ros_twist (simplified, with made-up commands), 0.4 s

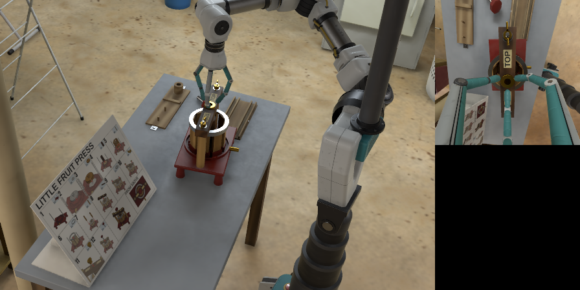R 505 -87 251, 0 0 -100, -98 21 0, 36, tips 0 -26 199, 22 12 198, -19 11 196. Base. Camera -194 1241 1378, 33 -67 -66, -86 -50 7

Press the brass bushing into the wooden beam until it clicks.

twist: {linear: {x: -0.002, y: 0.001, z: -0.017}, angular: {x: 0.00, y: 0.00, z: 0.00}}
gripper: {position: 0.042}
thumb: {thumb_x: 0.000, thumb_y: 0.000, thumb_z: 0.000}
index: {index_x: 0.000, index_y: 0.000, index_z: 0.000}
middle: {middle_x: -0.007, middle_y: 0.004, middle_z: 0.003}
cmd_vel: {linear: {x: 0.000, y: 0.000}, angular: {z: 0.000}}
